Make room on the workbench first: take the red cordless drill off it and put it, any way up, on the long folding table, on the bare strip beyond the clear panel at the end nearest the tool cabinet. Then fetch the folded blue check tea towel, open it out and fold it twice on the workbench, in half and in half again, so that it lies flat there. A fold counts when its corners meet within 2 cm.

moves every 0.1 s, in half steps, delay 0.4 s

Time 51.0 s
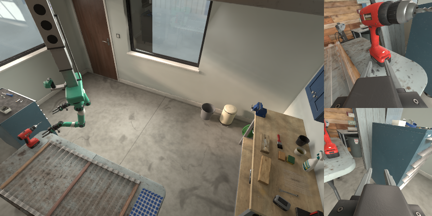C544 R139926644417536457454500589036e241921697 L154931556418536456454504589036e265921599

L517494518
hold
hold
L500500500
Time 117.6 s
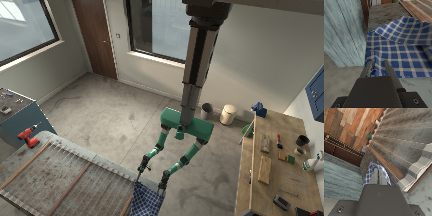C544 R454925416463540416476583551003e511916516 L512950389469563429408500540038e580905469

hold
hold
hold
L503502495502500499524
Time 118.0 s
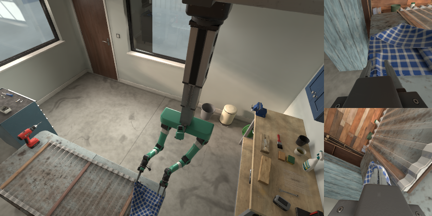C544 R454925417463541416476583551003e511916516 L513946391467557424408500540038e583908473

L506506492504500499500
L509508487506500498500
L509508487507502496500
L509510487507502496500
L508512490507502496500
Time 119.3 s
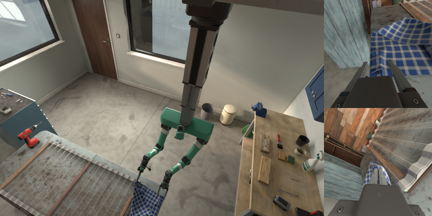C544 R454925416463541416476583551003e511916516 L516950388469563429409500541062e583907469

hold
hold
hold
L500500500500500500492
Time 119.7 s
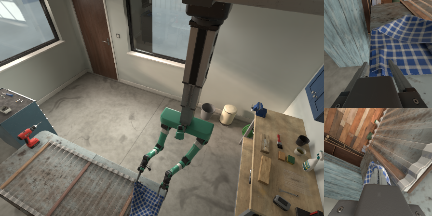C544 R454925416463541416476583551003e511916516 L516951388469564430409500541062e583907469

hold
L498500501500500500492
hold
L497498503500500500492
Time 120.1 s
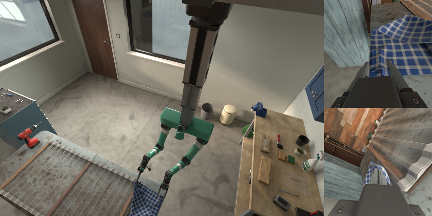C544 R454925416463541416476583551003e511916516 L516951388469564430409500541046e583907469

L497498503
L495498503500500500490
L494498502
L494498502500500500490
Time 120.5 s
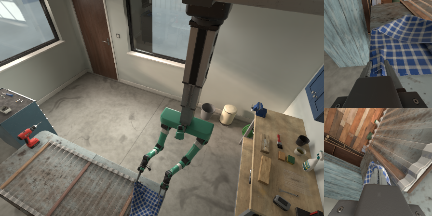C544 R454925416463541416476583551003e511916516 L516951388469564430409500541031e583906469

L496498501500500500490
hold
hold
L498498501500500500495
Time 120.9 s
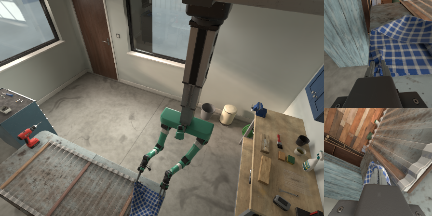C544 R454925416463541416476583551003e511916516 L515951388469564430409500540010e582906469

L498498501500500500495
hold
hold
hold
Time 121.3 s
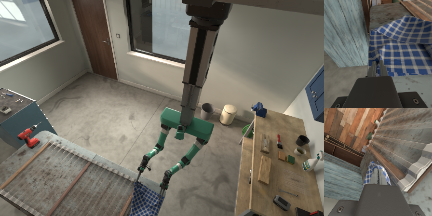C544 R454925416463541416476583551003e511916516 L515951389469564430409500540004e582906469

L500500500500500500490
hold
hold
hold
hold
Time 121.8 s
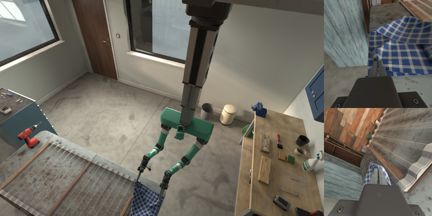C544 R454925416463541416476583551003e511916516 L515951389469564430409500540003e582906469

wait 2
L498498501
L499492502
L499484502498500501500
L499476502495500503500
L500472500493500504500
L500472500491500504500
L500476500490500503500
hold
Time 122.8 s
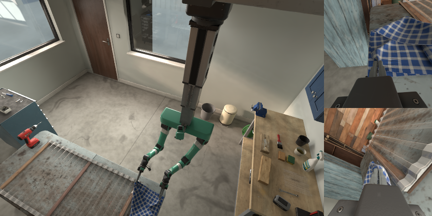C544 R454925416463541416476583551003e511916516 L514949389469564429409500540003e582906469

hold
hold
hold
hold
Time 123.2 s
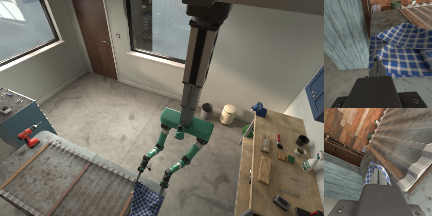C544 R454925416463541416476583551003e511916516 L514944389467559426409500541003e583907471

L500486500495500503500
L499470502489500505500
L497450503484500508500
L493438506480500509500
L493430506476500512500
L493430506476500512500
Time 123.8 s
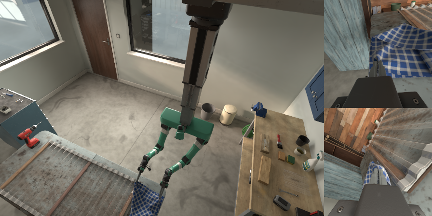C544 R454925416463541416476583551003e511916516 L514944389467558426409500540003e583908471

L495438503478500510500
L495452503484500508500
L497470503489500505500
hold
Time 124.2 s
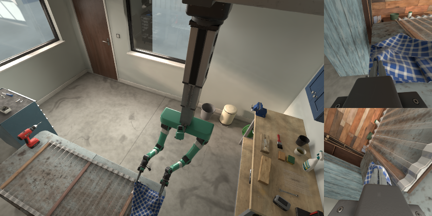C544 R454925416463541416476583551003e511916516 L513935390465549420409500541003e585910474

hold
hold
hold
hold
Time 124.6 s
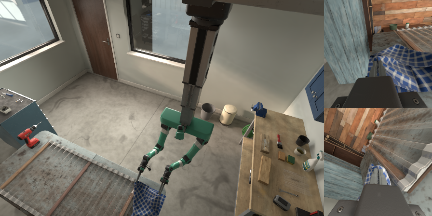C544 R454925416463541416476583551003e511916516 L513926390462539416409499541003e586911476

hold
R497500503 L503518497505500497500
R493500506 L505540495511498495500
R488500509 L509564494520498491500
R485500512 L510578491524500490500
R483500513 L513582493526500487500
R485500512 L513580493526500487500
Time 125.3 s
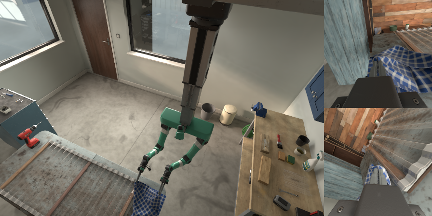C544 R454925417463541416476583551003e511916516 L513926390462538416409499541003e586911476

R486500510 L511568493522500490500
R487500507 L507556496520500491500
R487500505 L505546497517500494500
R489500505 L503538497515500494511
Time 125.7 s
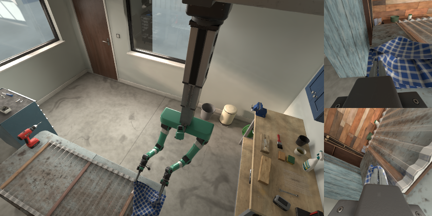C544 R452925419463540416476583551003e510916516 L514939389466551421408500540003e585909472

L501528498
hold
hold
L501502502500500500516
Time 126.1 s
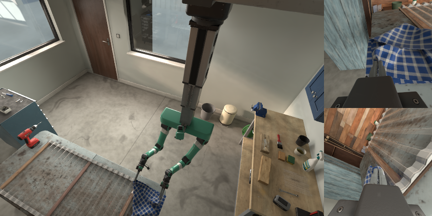C544 R450925420463540416476583551003e510916517 L516948388468560427408500540003e583907470

hold
L500500500
hold
hold
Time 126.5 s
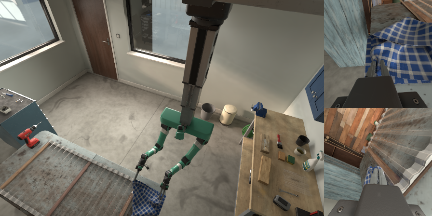C544 R449925420463540416476583551003e509916517 L516951388469564429408500540014e582906469

L500500500
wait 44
L500500500500500500514
hold
hold
hold
hold
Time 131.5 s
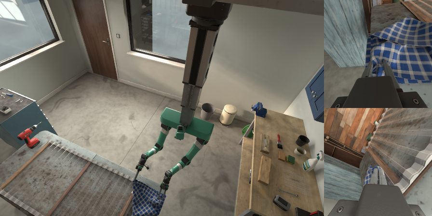C544 R449925420463541416476583551003e509916517 L516951388469564429408500540030e583906469

R500498500 L500498500
R498496501 L500494500
R494498502 L501488502496500501500
R487500505 L501478504491500504500
R472502513498500501500 L501468510483500506500
R457500519496500501500 L495458514480500509500
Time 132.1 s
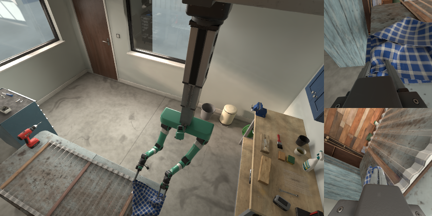C544 R449925420463541416476583551003e509916517 L516951388469564429408500540044e583906469

R439500528 L487460520482500509500
R427498531 L477464523485500506500
R418498536499500502500 L469476525491500504500
R416500536497500503500 L463486524
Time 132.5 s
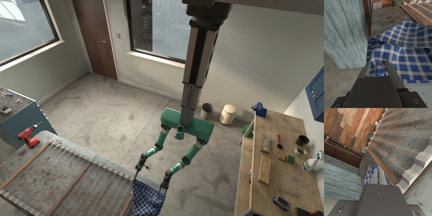C544 R446924421463540416476583550003e508916517 L516947389468559426408500540044e585909472

R422500535 L462492522
R432500532 L466496519
R448498524 L471500516
R463500516 L478500512
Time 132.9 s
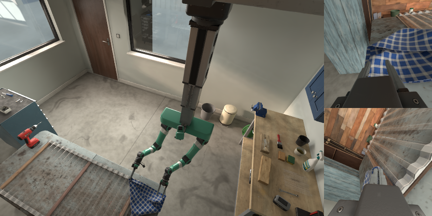C544 R436924426463539415475584549003e503914517 L513942392466552422408500540044e585910474

R480500509
hold
hold
R500500500
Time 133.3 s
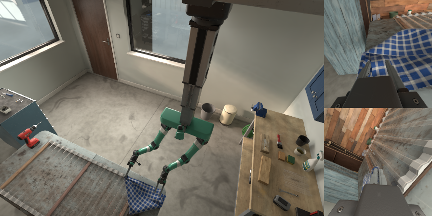C544 R425924431463537415474584548003e497912517 L507941395466551421408500540044e581908475

hold
hold
hold
R511502501 L501508518498502501500
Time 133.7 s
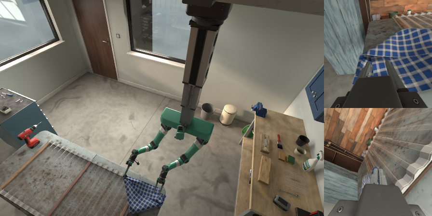C544 R422924432463537415474584548003e495911517 L506941396466551421408500540044e580907475

R521504501 L502514539498504501500
R534506504498500501500 L504524563498506501500
R540508504 L507528575498508501500
R540508504 L505532567500508500500
R536506503498500501500 L505534550503506497500
R529504501 L501536529505504497500
R523504500 L502536514507502496500
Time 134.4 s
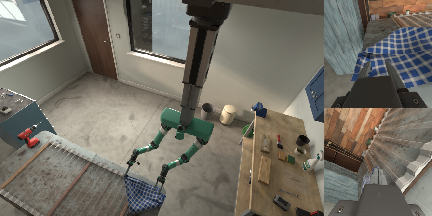C544 R426925432463537415474584548003e499913519 L506944402464551422409500542044e583911479

R515502500 L502528506
L501514502504500499500
hold
hold
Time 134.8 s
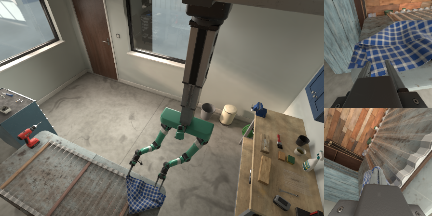C544 R431926433463536415474584547003e503915521 L507949410462552424411500545044e586912482

hold
hold
hold
hold
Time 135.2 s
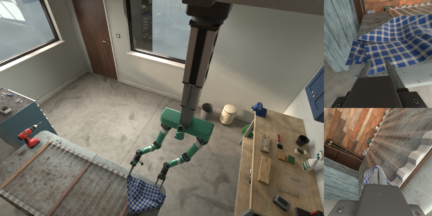C544 R433926433463536415474585547003e504915521 L507952411462554425411500545044e585912482

L499500498
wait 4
L500502500
L500504500
L500506500
L500508500
L500508500
L500508500502500499500
L500508500
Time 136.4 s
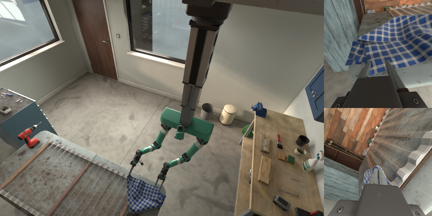C544 R433926433463536414474585547003e504915521 L507952411462554425411500545044e585912482

L500510500
L500500500500500500500
hold
hold
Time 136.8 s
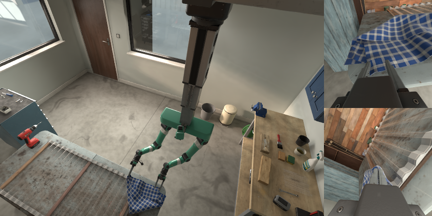C544 R433926433463536414474585547003e504915521 L507953411462554425411500545044e585912482

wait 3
L501502502501500498500
L501504502501500498490
L501504502502500499490
L502504501500500500497
L502504499500500500504
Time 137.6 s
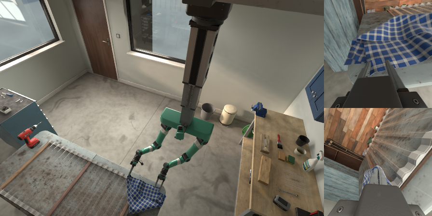C544 R433926433463536414474585547003e504915521 L507953411462554425411500545044e585912482

hold
hold
L502504499502498499490
L502504499502500499490
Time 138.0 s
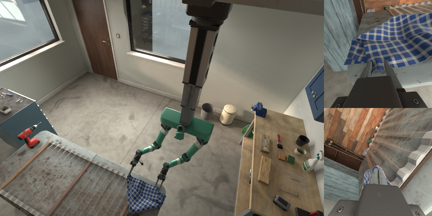C544 R433926433463536414474585547003e504915521 L507953411462554425411500545037e585912482

hold
L502504501499500498503
hold
L501504502499500498493
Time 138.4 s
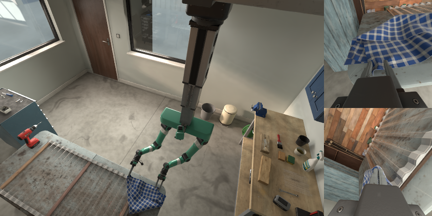C544 R433926433463536414474585547003e504915521 L507953411462554425411500545029e585912482

L502504501502500499490
L501504502502500499490
L502504499502500499503
hold
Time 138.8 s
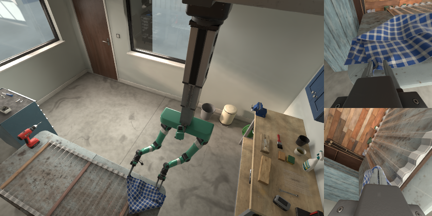C544 R433926433463536414474585547003e504915521 L507953411462554425411500545031e585912482

L502504499500500500490
L502504499500500500490
L502504501500500500490
L502504501501498498504
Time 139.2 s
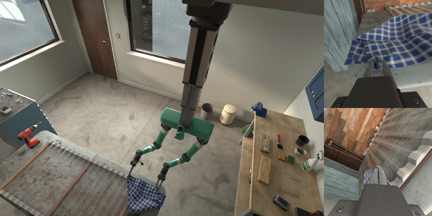C544 R433926433463536414474585547003e504915521 L507953411462554425411500545024e585912482

L502504501501498498496
hold
L502504501500500500491
hold
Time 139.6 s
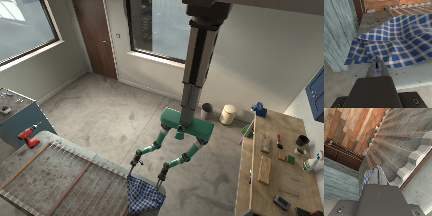C544 R433926433463536414474585547003e504915521 L507953411462554425411500545014e585912482

L502504499500500500504
hold
hold
hold
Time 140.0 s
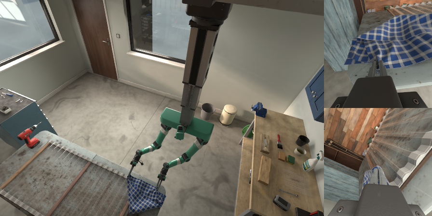C544 R433926433463536414474585547003e504915521 L507953411463554425411500545008e585912482

hold
hold
L501504502502500499494
L501504502502500499494
L501504502502500499494
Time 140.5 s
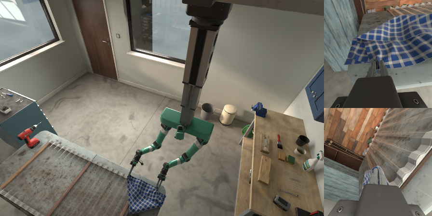C544 R433926433463536414474585547003e504915521 L507953411462554425411500545012e585912482

hold
hold
hold
hold
hold
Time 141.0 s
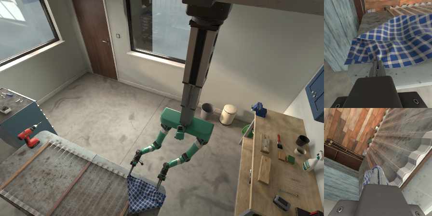C544 R433926433463536414474585547003e504915521 L507953411462554425411500545003e585912482

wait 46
L502502499
L499488498498500501500
L499472498494500502500
L499456496491500504500
L498450494489500505500
L498452494489500505500
L497458495489500505500
L497470497
hold
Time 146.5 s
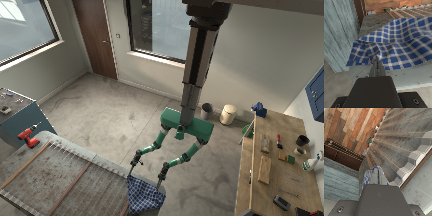C544 R433926433463536414474585547003e504915521 L507950410462552424411500545003e585912482

hold
hold
hold
R503488497495502495500 L504484493496500501500
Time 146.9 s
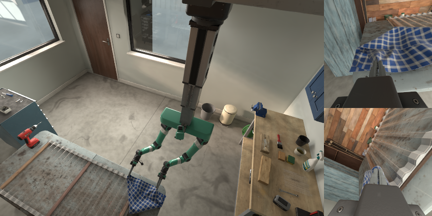C544 R433926433463536414474585547003e504915521 L506943410461547421411500545003e586913483

R506476492491504488500 L508466483493498504500
R511460485482508480500 L515442471489498505500
R513446480478510473500 L519424462485498506500
R517438477473510468500 L522410457484498508500
R519434477471510466500 L521402455482498509500
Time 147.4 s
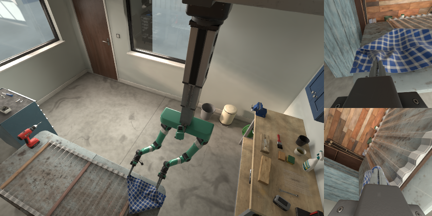C544 R433926433463536414475585546003e504915521 L506941409460546420411500545003e586913483

R519434478471512466500 L523400455482498509500
R519432477471512466500 L523400455482498509500
R519430477471512466500 L523400453482498509500
R519428477470512464500 L523398453480498509500
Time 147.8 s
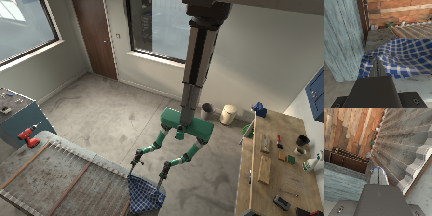C544 R435918430463531413489592538003e504915520 L509930404460539417410501544003e588913482

R519426477470510464500 L525396454480498509500
R520422474468510465500 L528396456480498509500
R524414471467508467500 L530392455480498509500
R525408469467506467500 L532388455480498509500
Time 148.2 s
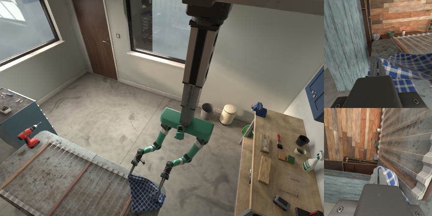C544 R438906426462523410512597520003e504915518 L513912396459527413410500543003e588913479

R529400468465504468500 L536382454480498509500
R530392465465502468500 L538380455480500509500
R536384464463502468500 L542374454480500509500
R538376461463500468500 L544372455478500510500
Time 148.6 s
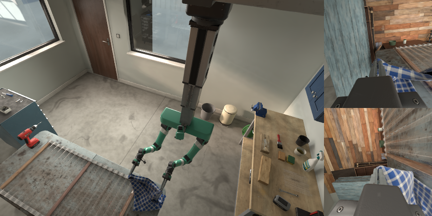C544 R442893422461515409531595502003e504913514 L517895388458515410409500542003e588911475

R539372461461498469500 L544370455478500510500
R539370461461498469500 L547370457478500510500
R539370461461498471500 L547368457480500509500
R539368459461498471500 L547368457480498509500
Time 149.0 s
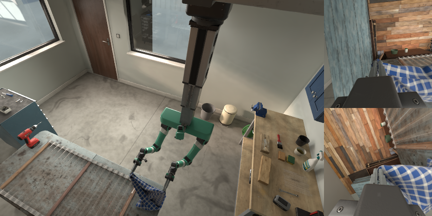C544 R446878417461505408546588485003e502911510 L523878382458504409409500542003e587909470

R537368457462498475500 L542366456480498509500
R535366458465498478500 L540366455480500509500
R530366457471498483500 L536366454482500509500
R528366456474498486500 L533366452484500508500
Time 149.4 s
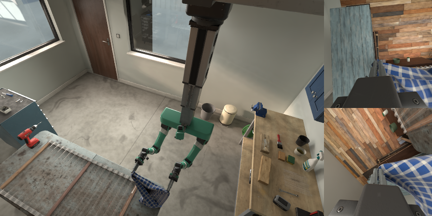C544 R452857410461492408560573468003e501906501 L530857374458491410409501542003e586905462

R525366452479498489500 L529366453487500507500
R520366451482498494500 L525366452487500505500
R519366452485500498500 L520366451489500505500
R516366450488500501500 L518366450491500504500
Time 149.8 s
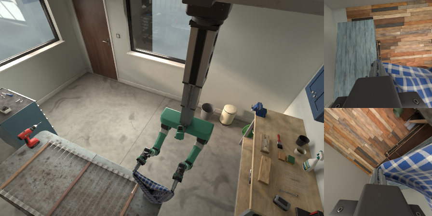C544 R458835403460480410570557456003e500897490 L537835367459479411409500542003e584896451

R515370453490500503500 L514370451491500504500
R515378455493500504500 L513378455493500504500
R511400464495500503500 L511400462493500504500
R509424473495500503500 L509424473
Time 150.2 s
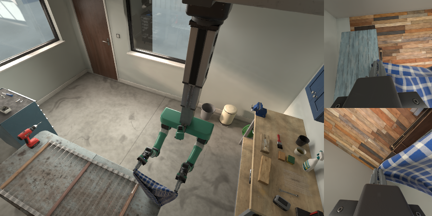C544 R462810394460471413573548451003e500878476 L541810358460471413409500542003e583878438

R504456484 L506456484
hold
R501494498
L500498500
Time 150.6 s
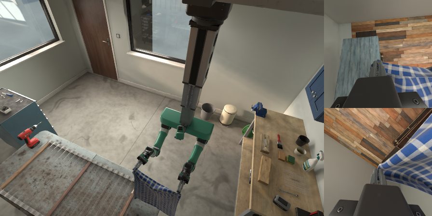C544 R464791387461467414572547449003e501862469 L543791351461466414409500542003e583862431

hold
hold
hold
hold
